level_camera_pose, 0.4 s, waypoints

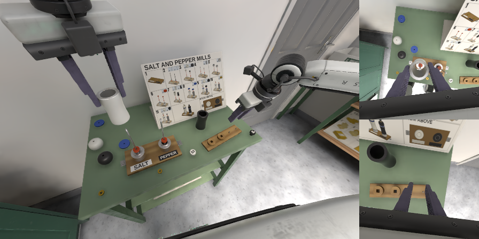R 249 382 377, -12 96 27, 91 -1 41, 34. L -174 173 247, -13 98 17, 77 0 63, 50. Base. Camera 469, 0 72 69, 100 0 0
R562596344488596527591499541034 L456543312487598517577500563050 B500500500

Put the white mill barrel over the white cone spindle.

L459544308487598516577500563041
